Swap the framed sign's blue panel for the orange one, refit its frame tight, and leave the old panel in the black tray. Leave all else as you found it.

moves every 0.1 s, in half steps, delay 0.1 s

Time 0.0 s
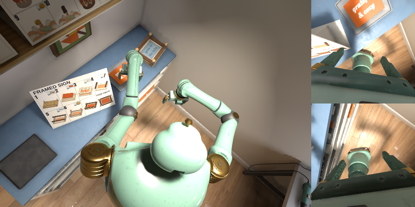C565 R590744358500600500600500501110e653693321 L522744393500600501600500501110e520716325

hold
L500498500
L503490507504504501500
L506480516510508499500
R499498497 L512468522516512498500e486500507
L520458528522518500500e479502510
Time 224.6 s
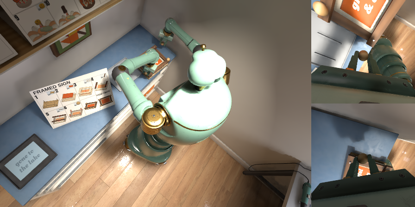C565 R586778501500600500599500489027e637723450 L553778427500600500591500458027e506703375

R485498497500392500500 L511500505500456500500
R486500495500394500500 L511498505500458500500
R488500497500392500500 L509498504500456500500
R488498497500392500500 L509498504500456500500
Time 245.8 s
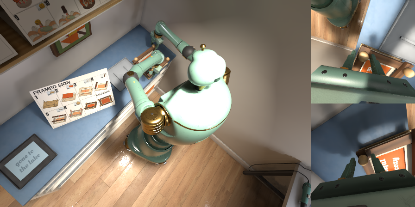C565 R570786500500600500562500422046e618724445 L564788433500600500416500555046e521718377

R500498500500492500500 L498498499500492500500
R500498500500452500500 L500498500500452500500
R501498498500412500500 L501500498500412500500
R501498498500394500500 L501500498500394500500
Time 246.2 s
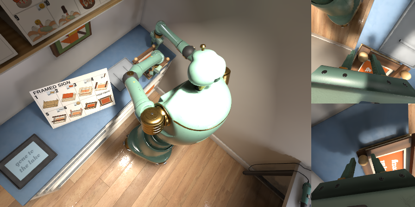C565 R570786500500600500574500432046e617723445 L564787433500600500409500541046e520717377

R500500500500392500500 L501500498500392500500
R500500500500390500500 L500498500500390500500e499486504
R498498499500390500500 L500498500500390500500
R501498498498390499500 L500498500500390500500
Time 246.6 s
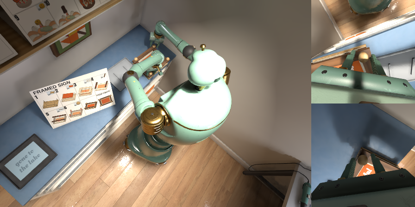C565 R570786500500600500600500507046e618723445 L564788433500600500408500461046e520716378

R501498498498390499500 L501500498498390499500
R500498500499390502500 L501498498498390499500
R500500500499392502500 L500498500500392500500
R500500500500390500500 L500498500500392500500e500484507
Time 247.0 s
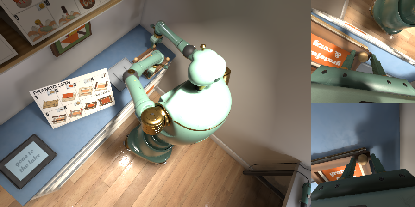C565 R570786500500600500552500585046e618722446 L564788433500600500478500403046e520714378

R498498499500390500500 L501500498500390500500
R500498500500390500500 L501500498500390500500
R501498498500390500500 L501498498498390499500
R500498500500390500500 L501498498498390499500
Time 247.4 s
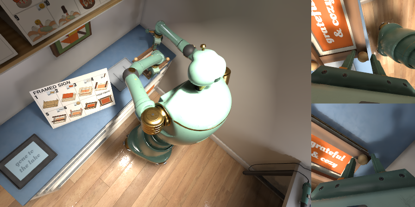C565 R570786500500600500472500596046e618721446 L564788433500600501557501418046e520711379

R498498499500392500500 L500498500498390499500
R498498499500392500500 L500498500500392500500e503482507
R501500498500390500500 L501500498500392500500
R501500498499390502500 L501500498498390499500
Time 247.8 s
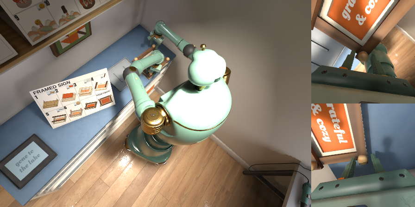C565 R569786500500600500410500544046e618721446 L564788433500600501599500487046e520708380

R498500499499390502500 L500498500498390499500
R498498499500392500500e506494506 L500498500500392500500
R500498500500392500500 L501498498500392500500
R502498501500392500500 L501498498500392500500e504480508
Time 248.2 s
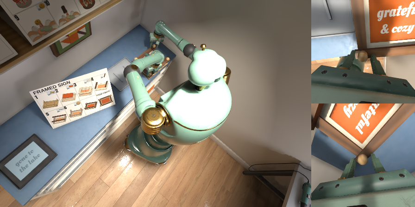C565 R569786499500600500408500462046e618720447 L564788433500600500576500566046e521706381

R500498500500398500500 L501500498500398500500
R501498498500438500500 L500500500500438500500
R501498498499480502500 L498498499498480499500
hold
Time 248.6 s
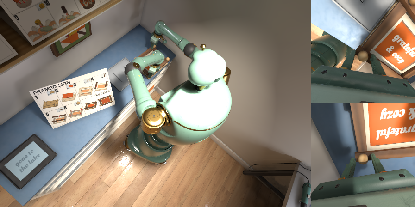C565 R569786499500600500444500417046e619720447 L564788433499600500527500596046e522703382

R500500500
hold
hold
hold
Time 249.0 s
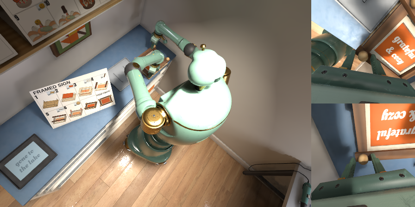C565 R569786500500600500444499417046e619720447 L564787433500600500526500597046e521703382

hold
R498498499501500498500 L501500498
R498498499501500498460 L502500497502500501460
R499498497501500498460 L502500497502500501460
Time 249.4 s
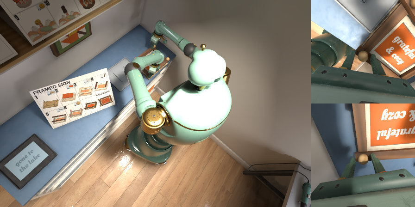C565 R569786500500600500444500417046e618720447 L564788433500600500526500596046e521703382

R501500498500500500462 L501500498500500500474
hold
R501500498500506500500 L501500498500508500500
R501500498500544500500 L501500498500546500500
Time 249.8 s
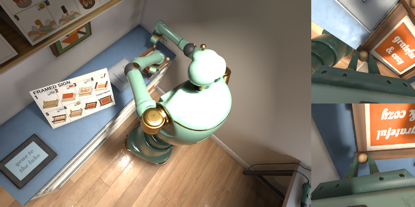C565 R569786500500600500444500417027e618720447 L564788433500600500527500596026e521703382

R501500498500586500500 L501500498500586500500
R501500498503604499500 L500500500500604500500
R501500498503608499500 L500500500500606500500
R499500497500610500500 L502500501500608500500
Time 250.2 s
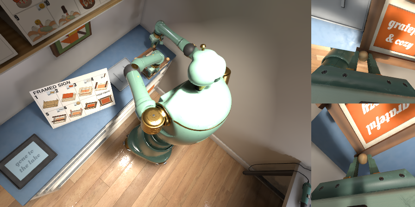C565 R569786500500600500410500457027e618720447 L564788433500600500572500569026e521706381

R499500497500606500500 L502500501502608501500e499508497
R498500496500608500500 L502500501502610501500
R498500496500608500500 L502500501500608500500
R498500496502608501500 L502500501500608500500
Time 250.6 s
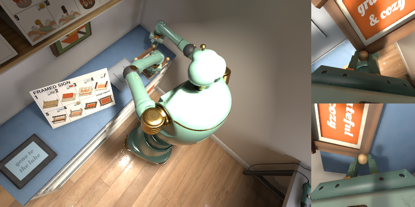C565 R570786500500600500407500538027e618721447 L564788433500600500600500493026e520708380

R498500496502608501500 L502500501500608500500
R498500496500608500500e499496502 L502500501500610500500
R498500499502608501500 L502500501501608498500
R498500499502608501500 L503500499501608498500
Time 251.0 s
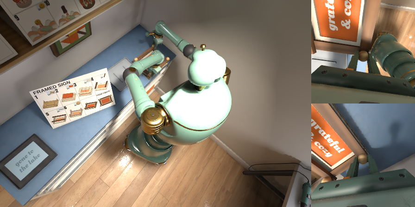C565 R570786500501600500465500594027e618721446 L564788433499600500562500422026e520712379

R500500500502608501500 L503500499502608501500e499506497
R499500502503608499500 L501500498502608501500
R501500503503608499500 L501500498500608500500
R501500503503610499500 L502500497500610500500
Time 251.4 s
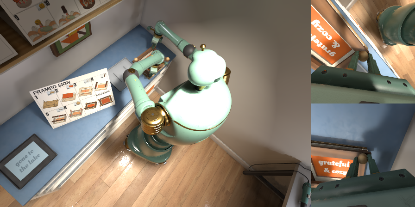C565 R570786499501600499545500589027e618722446 L564788433499600500485500401026e520714379

R502500504503606499500 L502500497500606500500
R502500504503586499500 L501500496500586500500
R504500505503570499500 L501500496500570500500
R504500505504562498500 L501500496500562500500
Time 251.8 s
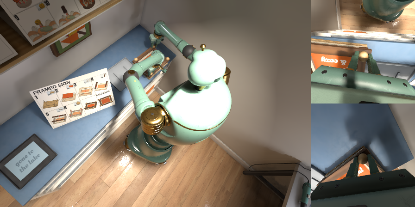C565 R569786499500600499594500534027e617722445 L564788433499600500421500439026e521716378

R504500505504562498500 L499500494500560500500e496498499
R502500504503560499500 L499500494500560500500
R502500501503560499500 L501500496500562500500
R500500500503560499500 L499500497500560500500
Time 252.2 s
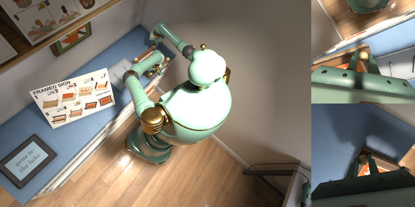C565 R570786499500600500598500482026e617723445 L564788433499600501401500486026e520716378

R500500500503562499500 L499500497500562500500
R500500500502562501500e503498502 L499500497500562500500
R500500500500558500500 L499500497500560500500
R500500500500538500500 L501500498500538500500
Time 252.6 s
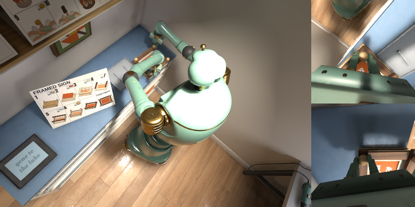C565 R570786499500600500581500441026e617723445 L564788433500600501405499530027e520717377

L501500498500514500500
hold
hold
R497500501500516500500
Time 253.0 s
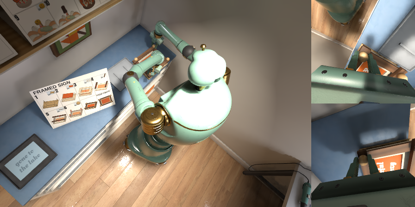C565 R570786500501600500574500433027e617723445 L564788433499600501409499540027e520717377

R497500501502528501500
R496498499502532501500
R497498501502530501500
R497498501500518500500
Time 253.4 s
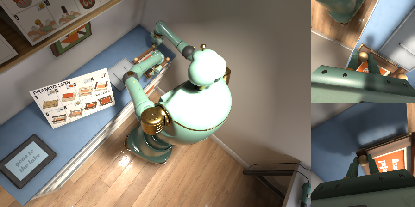C565 R570786499501600500561500421028e617723445 L564788433500600501409499540027e520717377

hold
hold
hold
hold
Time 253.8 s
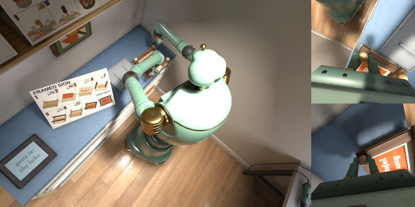C565 R570786500501600500557499418027e616723445 L564788433500600501409499540027e520717377

hold
hold
hold
L501500498500514500500
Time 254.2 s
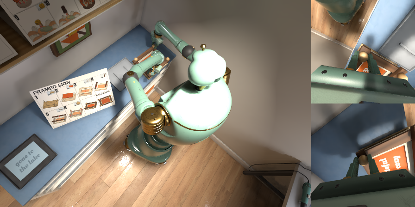C565 R570786500501600500557499418027e616723445 L564788433499600501409499541027e520717377

L501500498500526500500
L501500498500532500500
L503500499500530500500
R498498499 L503500499498518499500
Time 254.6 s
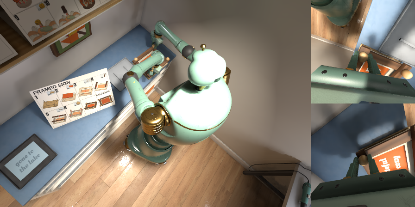C565 R570786500501600500557499418027e616723445 L564788433499600501416499554027e520718377

hold
L501500498500502500500
hold
L501498498500502500500
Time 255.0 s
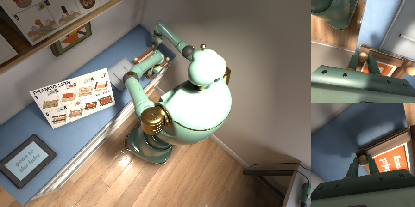C565 R570786500501600500557499418027e616723445 L564788433499600500421499561027e521718377

L501498498500512500500
L501498498500524500500
L500498500501530498500
L502500501501528498500
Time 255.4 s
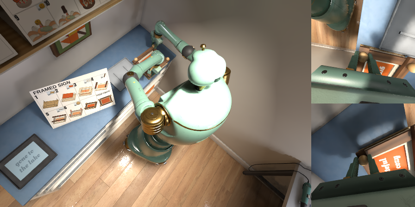C565 R570786500501600500557499418027e616723445 L564788433499600500428500569026e520718376

L500500500500520500500
L501498498
hold
hold
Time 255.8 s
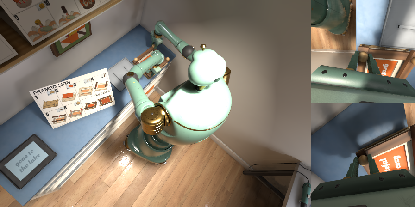C565 R570786500501600500557500418027e616723445 L564788433500600500435500576026e521718376

L501498498500514500500
L501498498500524500500
L501500498500528500500
L501500498500526500500
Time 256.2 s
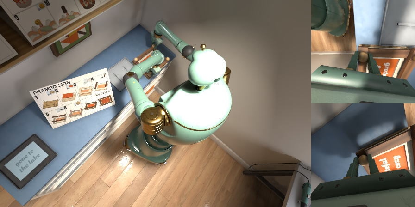C565 R570786500501600500557500418027e616723445 L564788433500600500442500581027e521719376

L501500498500516500500
hold
hold
hold
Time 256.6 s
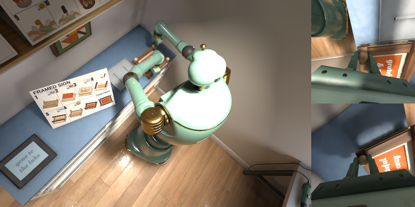C565 R570786500501600500557500418027e616723445 L564788433500600500452500588027e521719376

hold
R500498500500502500519 L501500498500502500519
hold
hold
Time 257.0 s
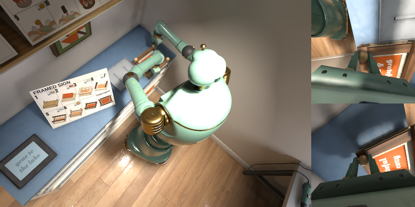C565 R570786500501600500556500417046e616723445 L564788433500600500452500588044e521719376

R501500498 L498498499
R501492498 L498490499
R501476498 L500474500
R501464498 L500464500
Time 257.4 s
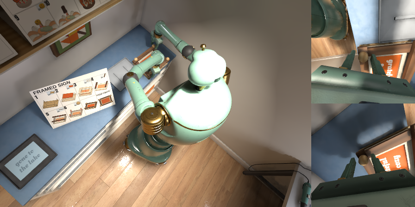C565 R570786500501600500556500417046e616723445 L564787433500600500453500588046e520719376

R501462498 L500460500
R501470496500490500500 L499468497500488500500
R502484487500472500500 L493482496500470500500
R505496475500448500500 L490490491500448500504e481484499
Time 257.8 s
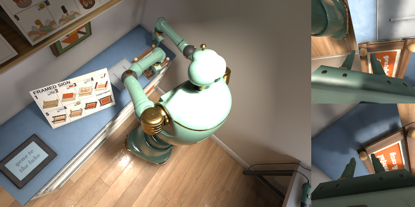C565 R570778499501600500561500421046e620724445 L564779433500600500447499585046e517714377

R509500465499426502500 L485488487500426500500e475478498
R511500459497412501503 L481486485498408499503e472478495
R510500453498402499500 L480484484498398499500
R512500450498396499500 L479484481500394500503
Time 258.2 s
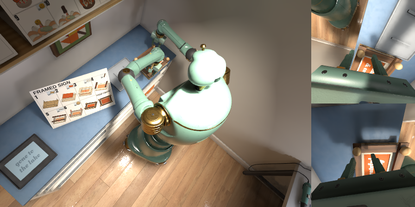C565 R571778492500600501591500459049e626729444 L560777430500600500412500548052e513711377

R513500448498394499500 L476484482500392500500
R512500450498396499500 L479484481498392499503
R510502449498394499500 L478484483498392499500
R510502449497394498503 L478484483500392500503
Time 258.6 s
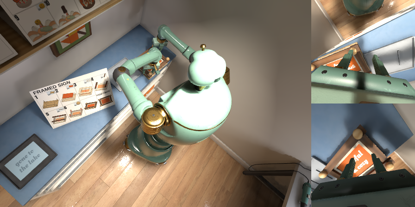C565 R574778481500600501593499536049e635734442 L556774426500600500405500469058e506705375

R512500450497394498500 L479484481500392500500
R512500450498396499503 L478484483498394499500
R510500449498396499500 L478484483498394499500e480460494
R510500449498394499500 L478484483498392499505
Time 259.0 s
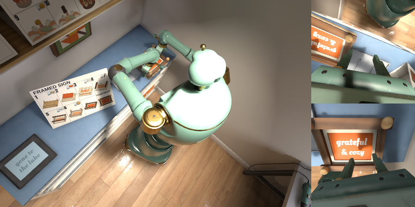C565 R576778470500600501539499592054e641736441 L551771423500600501457501410061e500699373

R512500450498396499500e519516486 L478484483498392499500
R510500453498400499500e516516484 L481484482498396499503
R510500456498404499500e514512486 L480484484498402499500
R509504465498424499503e511512488 L483488486498422499500
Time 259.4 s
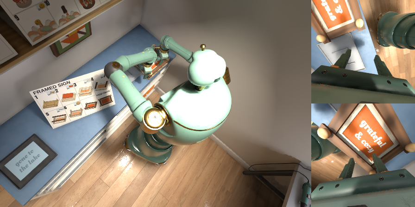C565 R578779460500600501461499592054e646740438 L546767419500600501537501407069e496690371

R505512475498448499500 L490492491499446502500
R503514485498472499500 L493496496499470502500
hold
L501498498
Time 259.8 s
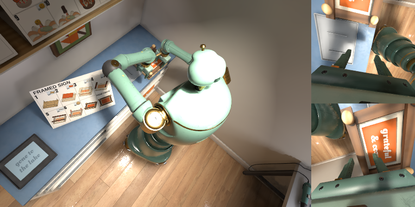C565 R580781454500600500426500568057e648742435 L543766417499600500573501432069e495685370

R500498500500500500500
hold
hold
hold
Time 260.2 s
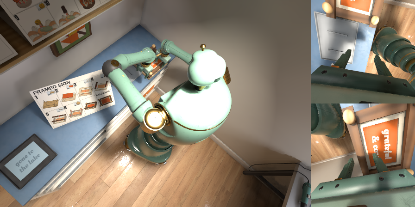C565 R580781454501600500426500567057e648742435 L543765417499600500573501432069e495685370

hold
hold
R502520497
R502542497
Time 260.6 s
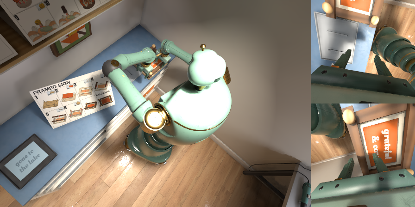C565 R580781454501600500426500567057e648742435 L543765417499600500573501432069e495685370

R502550497501500503500
R503548495
R502542497e500520476
R501530498e496514481
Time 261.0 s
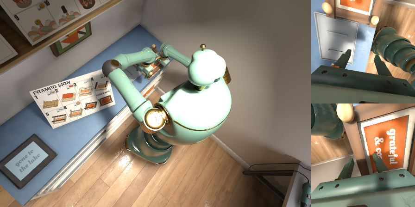C565 R580791453500600500426500567057e649747430 L543765417499600500573501432069e495685370

R501514498
R501504498
hold
R500500500500500500460
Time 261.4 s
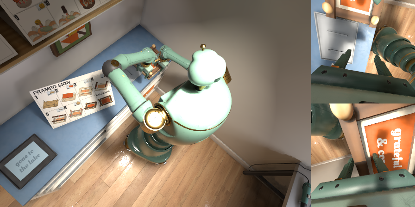C565 R580795453499600500426499567057e648749427 L543765417499600500573501432069e495685370

R500498500500500500460
R500498500500500500460
R500498500500500500461
hold
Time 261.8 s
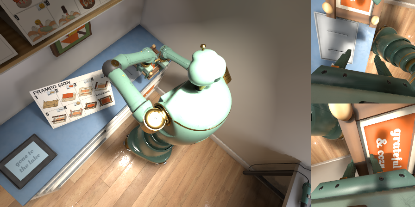C565 R580795453499600500426499567039e648749427 L543765417499600500573501432069e495685370

hold
hold
hold
hold
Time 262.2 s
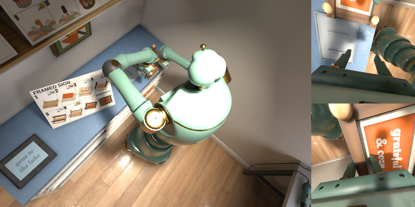C565 R580795453499600500426499567039e648749427 L543765417499600500573501432069e495685370

hold
hold
hold
hold
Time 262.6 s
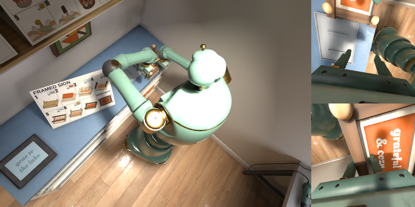C565 R580795453499600500426499567039e648749427 L543765417499600500573501432069e495685370

hold
hold
hold
hold
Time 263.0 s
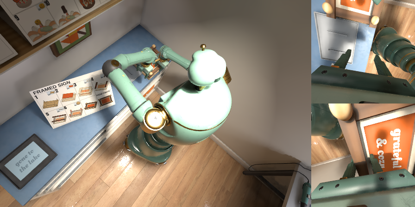C565 R580795453499600500426499567039e648749427 L543765417499600500573501432069e495685370

hold
hold
hold
hold
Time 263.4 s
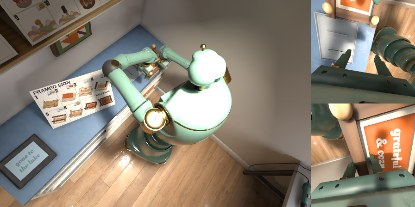C565 R580795453499600500426499567039e648749427 L543765417499600500573501432069e495685370

hold
hold
hold
hold
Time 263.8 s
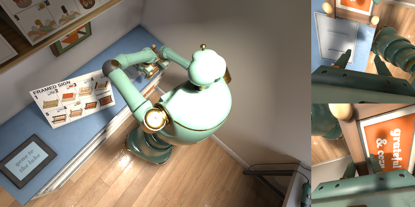C565 R580795453499600500426499567039e648749427 L543765417499600500573501432069e495685370

hold
hold
hold
hold
